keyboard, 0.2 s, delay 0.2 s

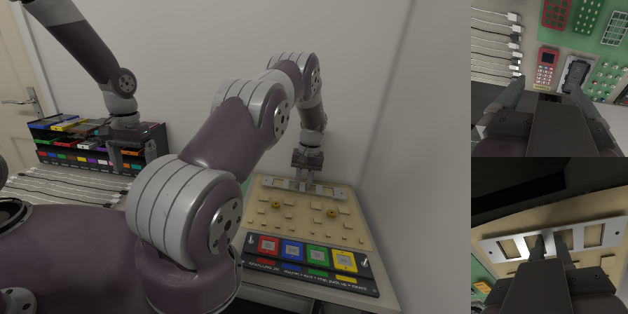R 235 418 648, -1 100 0, 95 1 -30, 26. L -268 294 531, 0 100 0, 98 0 -22, 94. Base. Camera 438, 0 44 90, 100 -1 0

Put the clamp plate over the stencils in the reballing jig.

R> x15
